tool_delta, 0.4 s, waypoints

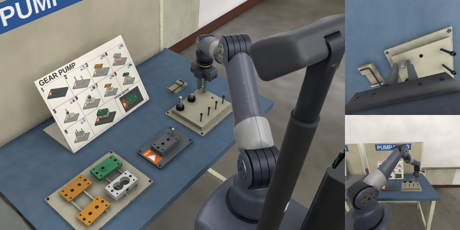R 146 1029 1302, 0 100 -1, 72 -1 -70, 24. Base. Camera 1081, 1 67 74, 100 -2 0

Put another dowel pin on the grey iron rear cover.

R500500500500500500477 B500500500
